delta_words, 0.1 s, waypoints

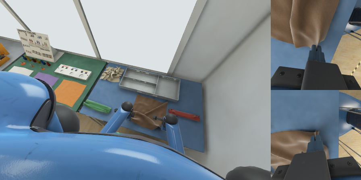R 212 841 160, -1 100 0, -29 0 -96, 2. L -51 842 240, 0 100 0, -29 0 -96, 3. Base. Camera 896, 0 86 51, 100 0 0

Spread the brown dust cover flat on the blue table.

R left 5 down 9 near 25 tipnear 5 tipleft 1 close 1 L left 10 down 9 near 24 tipnear 5 tipleft 1 close 1 B500500500
